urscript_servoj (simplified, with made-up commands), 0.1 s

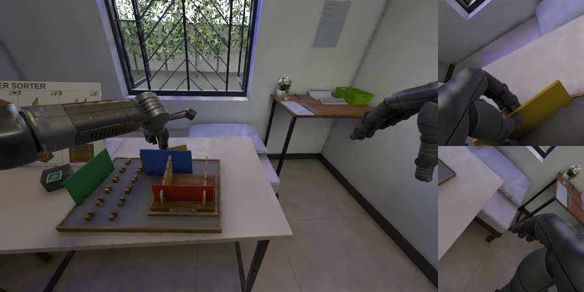R joints 151 73 -86 114 -83 100 -138, 425 -335 277, 0 0 -100, 100 0 0, 96, tips 15 -12 123, 21 106 124, 4 106 125, -13 107 122, -28 104 102. L joints 126 14 -116 63 80 -62 68, 742 109 88, 6 1 -100, -97 -24 -6, 0, tips 15 -39 123, 23 -54 125, 6 -53 125, -10 -40 63, -21 -39 57. Torso joints 123. Base. Camera 225 -14 431, 83 -12 -54, -12 -99 3
right: servoj([2.6336, 1.2742, -1.5003, 1.9862, -1.4423, 1.7496, -2.4156])
right: rq_move(0)
right: set_thumb([0.015, -0.012, 0.123])
right: set_index([0.021, 0.106, 0.124])
right: set_middle([0.004, 0.106, 0.125])
right: set_ring([-0.013, 0.107, 0.122])
right: set_little([-0.028, 0.104, 0.102])
left: servoj([2.2009, 0.2528, -2.0236, 1.1061, 1.3937, -1.0826, 1.1914])
left: rq_move(255)
left: set_thumb([0.015, -0.039, 0.123])
left: set_index([0.023, -0.054, 0.125])
left: set_middle([0.006, -0.053, 0.125])
left: set_ring([-0.010, -0.040, 0.063])
left: set_little([-0.021, -0.039, 0.057])
set_torso([0.123])
set_base([0.000, 0.000, 0.0000])

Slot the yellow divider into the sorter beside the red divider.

left: servoj([2.2020, 0.2526, -2.0226, 1.1046, 1.3950, -1.0837, 1.1892])
left: set_thumb([0.017, -0.053, 0.118])
left: set_index([0.022, -0.047, 0.122])
left: set_middle([0.006, -0.046, 0.122])
left: set_ring([-0.010, -0.040, 0.060])
left: set_little([-0.020, -0.040, 0.055])
